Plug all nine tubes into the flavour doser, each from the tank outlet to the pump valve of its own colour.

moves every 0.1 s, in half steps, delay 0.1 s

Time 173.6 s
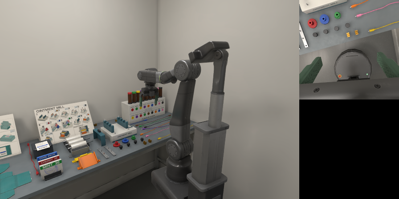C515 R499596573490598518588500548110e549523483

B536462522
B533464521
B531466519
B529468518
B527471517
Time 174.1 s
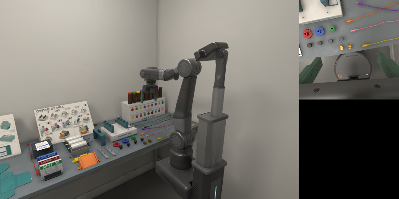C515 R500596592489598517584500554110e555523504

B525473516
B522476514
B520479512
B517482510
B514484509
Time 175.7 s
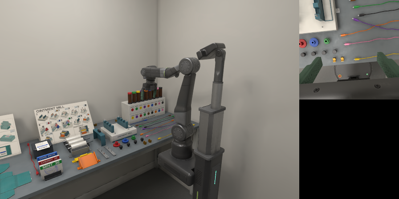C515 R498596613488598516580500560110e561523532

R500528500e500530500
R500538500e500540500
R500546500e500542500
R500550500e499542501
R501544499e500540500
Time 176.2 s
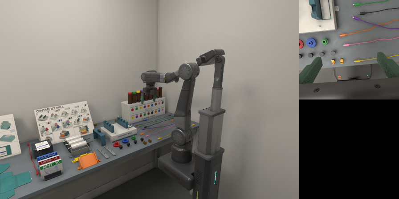C515 R498608613488598516580500560110e561534532

R501540499e500540500
R501538499e500540500
R500538500e500540500
R500538500e500540500
R500542500e500540500
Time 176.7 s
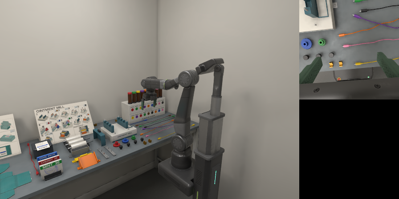C515 R498618613488598516580500560110e561543532

R500538500e500540500
R500538500e500540500
R501538499e500540500
R501538499e500540500
R500530500e501540499
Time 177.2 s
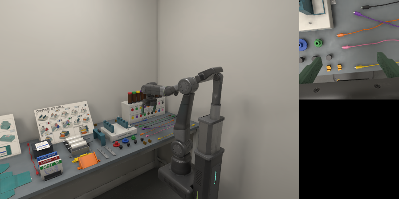C515 R498629613488598516580500560110e561554532

R500518500e501532499
hold
hold
hold
hold
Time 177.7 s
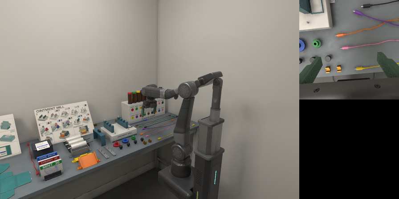C515 R498632613488598516580500560110e562560532

hold
R516510540503504503460
R533520580506510503460
R541526594507512504460
R545528595508512506460
R551528596508512506460
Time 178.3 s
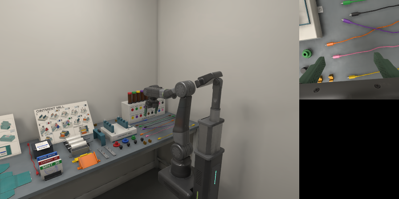C515 R505637629486597520584500555075e555560539

R552528594508512503460
R555528591508514503477
R558528589510514504500
R562528587510512504500
R564530586508512503500
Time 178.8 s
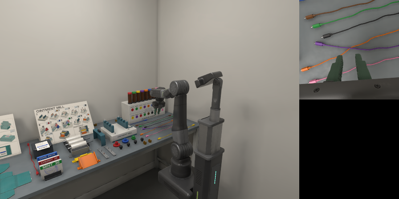C515 R520645655485594529590501544024e549561553

R567530583510512502500
R570532580511512503500
R571530579511514503500
R572530577508514503500
R571530573508512503500
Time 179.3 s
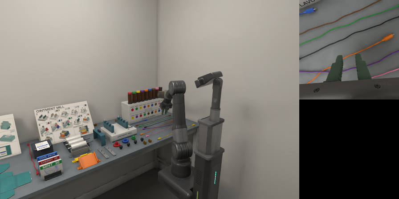C515 R537653675486592538594500535024e549565567

R567528563510510502500
R540516536506506500500
R513504510
hold
hold
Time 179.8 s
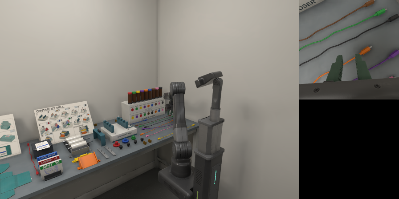C515 R551659689487589543596500528024e552569579

hold
hold
R499496496
R497496494
hold
hold
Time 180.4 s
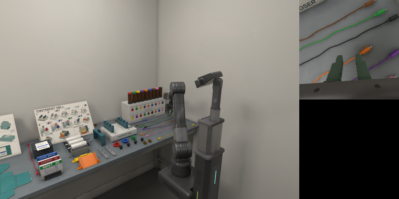C515 R551659689487589543596500528024e552569578

hold
R502498523503518500500
R505498545504534501500
R505498554506538500500
R505498554506538500500
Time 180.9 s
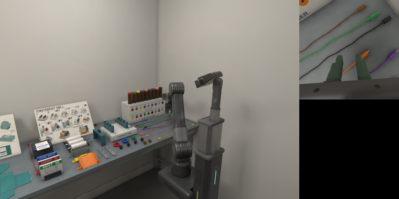C515 R551659695494588546599500511024e550570582

R505498554506538500500
R506498552504538499500
R508498551504538499500
R508498551506538500500
R506498550506538500500
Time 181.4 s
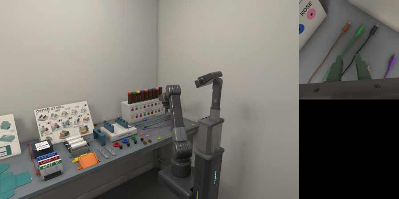C515 R553659711513587548597500475024e546577594

R506500550506536497500
R506504550506536497500
R506508547504538499500
R506514544503538497500
R505522543504538496500
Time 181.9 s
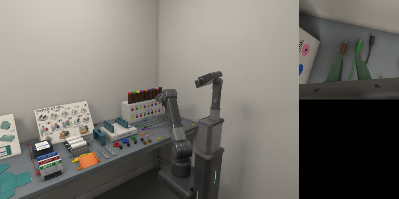C515 R555660725531585544581500442024e542589608

R504532538504534496500
R505534531503528497500
R504522516501518499500
hold
R500496497
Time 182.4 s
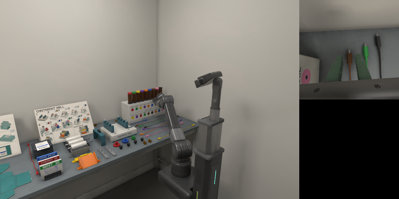C515 R556668733543583535564499423024e537605622

hold
R499500499500498500503
R500504500497494506500
R500510500493488510500
R503522500490486513500
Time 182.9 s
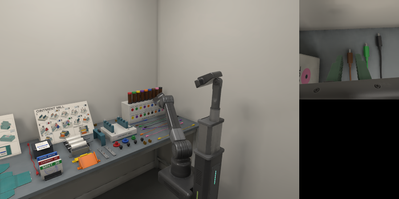C515 R556669734540585536567500426024e538605622

R501532499490486513500
R503534500
R503530500
R501524501
R501516499
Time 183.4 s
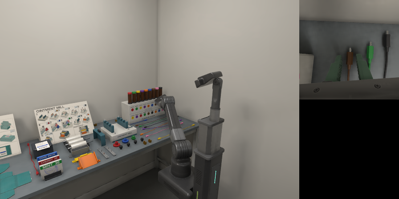C515 R557677734531589533572500431027e540607624

R501506499
R500500497
R500498497500500500473
hold
hold
hold
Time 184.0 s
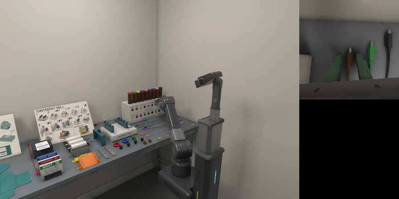C515 R557679734532589533572500431019e540608625

hold
hold
R486458486500494500500
R472418474500490500500
R465398467501488501500
R465404467500486500500
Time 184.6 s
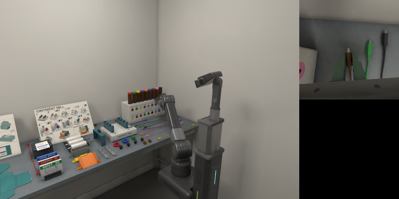C515 R553668731530589535576501435012e539600618

R465400467500484500500
R465400467500486500500
R465400467500486500500
R465402467500484500500
R467400468500484500500
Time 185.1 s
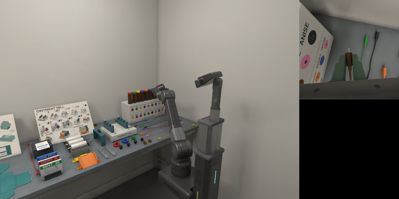C515 R544643723525589539583501445012e538590609

R467398468500486500500
R466398471506486497500
R468398473513484493500
R469396471517484492500
R471396473517486492500
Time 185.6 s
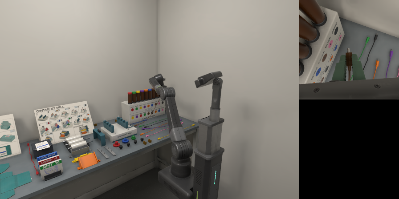C515 R535615716521586546591501458011e536582599

R471396476518486493500
R472396477518484493500
R472394474518484493500
R472396471520486495500
R477400461518486496500
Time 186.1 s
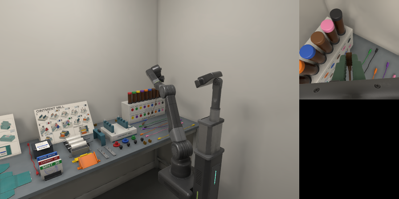C515 R527587709518575563596500472011e535576589

R484406449517484497500
R493418432514484497500
R503434417511484497500
R514456405508484500500
R524474399506486500500
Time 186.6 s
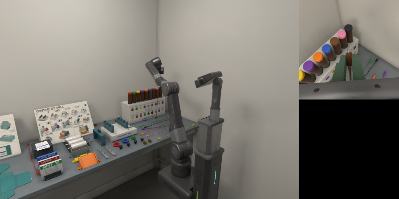C515 R523563693510564576599500487011e540567570

R528488397501486499500
R530498396499484501500
R530502396499484501500
R530506396497486500500
R525526406493486498500
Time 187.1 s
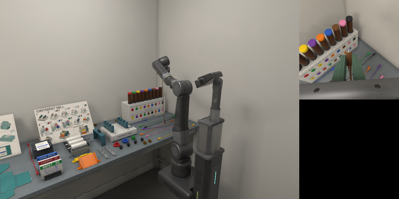C515 R532560662497562578600501503011e558560533

R518552421489484500500
R503580463484484498500
R487596504480486497500
R475600535480486497500
R474596548482484495500
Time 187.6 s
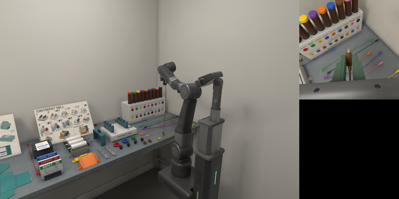C515 R534577650488570570599500516011e562561524

R474592551483484497500
R474592551483486497500
R474592551485486496500
R474590551485484496500
R475590549483484494500
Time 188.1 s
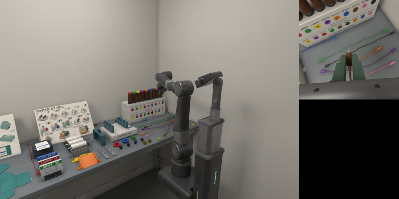C515 R526603664482582555595501530011e555560541

R475590549485486493500
R474590548489486494500
R475588549494484497500
R474588551497484500500
R472586552500486500500
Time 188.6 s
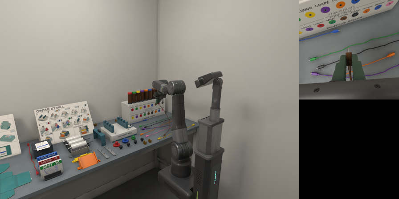C515 R519629678479589541590500544011e547564563

R474584553500486500500
R471584553501484501500
R471582553501484501500
R472574549501486499500
R484542529
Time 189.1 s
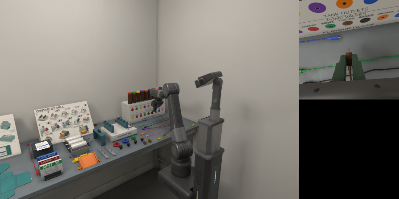C515 R511653694473589537582501557011e540573584

R496510507501498501500
hold
hold
hold
R488524517500498500500
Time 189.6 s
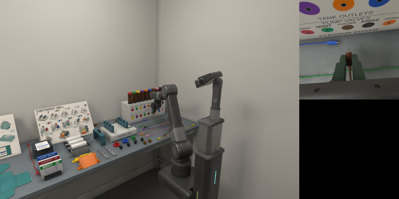C515 R509659698472589537580501560011e538576589

R481546532500494500500
R487536524
R497508506
hold
hold
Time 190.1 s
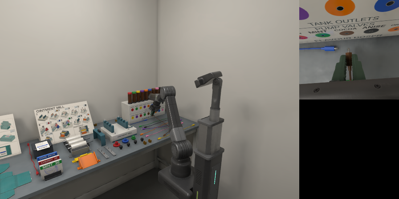C515 R507666703471589536579501562011e536580596

R487498513500500497500
R477498525
R476500527
R481498521
R486496517
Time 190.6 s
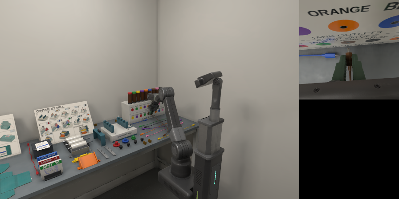C515 R503666707472589536579500562011e534583599

R488498514
R491498508
hold
hold
R484498518
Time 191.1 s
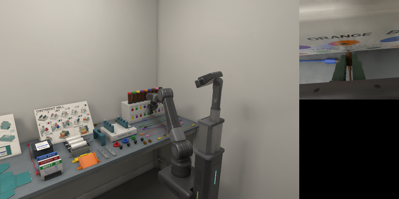C515 R501666710473590535579500562011e532586602

R477498528506500503500
R480500522508500506500
R483500520515500510500
R483500520518500513500
R483500520517500512500
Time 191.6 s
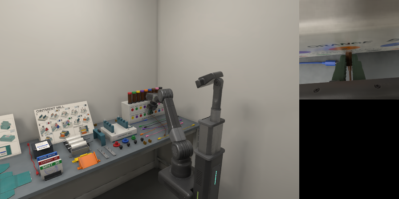C515 R500666711472589536579500562011e532587603

R484500518507500504500
R483496520497500497500
R483496520493500493500
R483496520496500496500
R483496520506500503500
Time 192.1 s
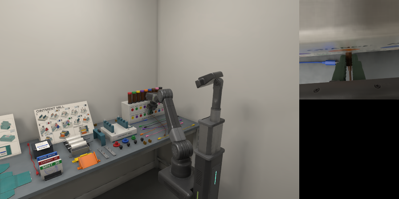C515 R500666711474591532579500562011e531588604

R483498520515500510500
R483498520517500512500
hold
hold
R491498508506500503500
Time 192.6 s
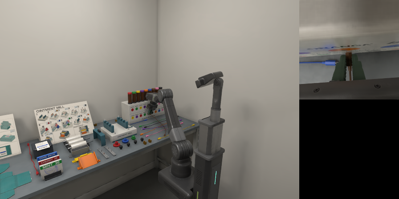C515 R500666711473590534578500562011e531587604

R500496497504500501500
R500496494
R500496494501500501500
hold
hold
R499496496500500500513
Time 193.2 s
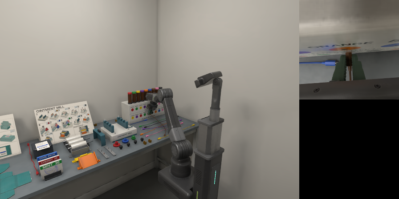C515 R500666711473590535579500562011e532586602

hold
hold
hold
hold
hold
R503496497
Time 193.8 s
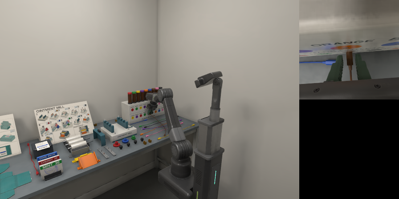C515 R500665710473590535579500562024e532586602

R509478489
R517460480500502500500
R531456478500516500500
R544466482500530500500
R555478491501536499500
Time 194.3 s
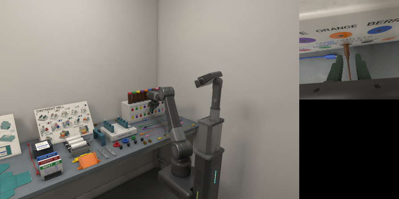C515 R505658707476590537584500555024e534582598

R562486501501536499500
R565492509500536500500
R563494514500538500500
R562498515500538500500
R563500516500536500500
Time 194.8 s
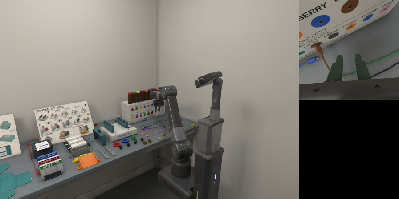C515 R523656709490590543598500522024e538579595

R563500516501536499500
R563500516501536499500
R562500515500536500500
R562502515500536500500
R563504516501536499500
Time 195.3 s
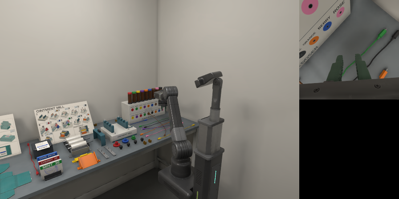C515 R540656714506590544599500487024e541581598

R562504515501536499500
R562508515501538499500
R559510515501538499500
R558514514500536500500
R559514512500536500500
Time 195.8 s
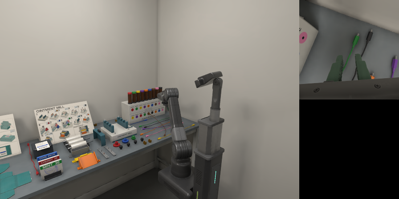C515 R557659719521589540588500453024e544586605

R559520512501536499500
R556524512501536499500
R552528511500534500500
R547530511500528500500
R527520505501516499500
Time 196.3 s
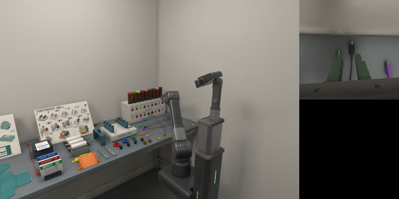C515 R573666723533589530568499427024e548594615

R507504499
hold
hold
R504522504500502500500
R510544510
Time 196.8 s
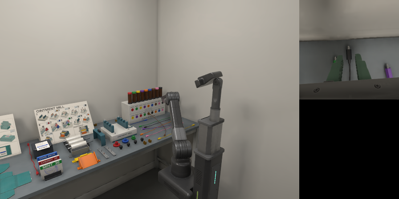C515 R575668724535589529564500423024e549596617

R508546509501502501500
R506532503
R504522499
R501516499
hold
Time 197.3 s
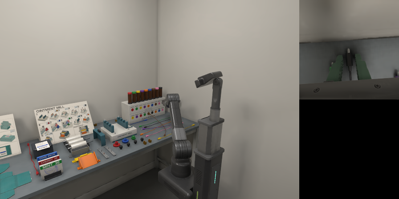C515 R577679726535589529563500423024e549601621

R499500499
R500500497500500500476
hold
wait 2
R499500499
hold
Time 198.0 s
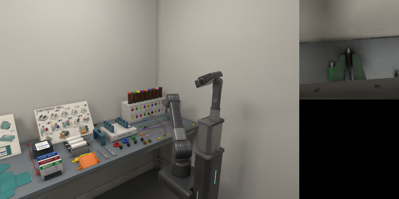C515 R577679726535589529563500423012e549601621

hold
hold
R485478493500490500500
R472458488500478500500
R468450484500470500500
R468458484500468500500
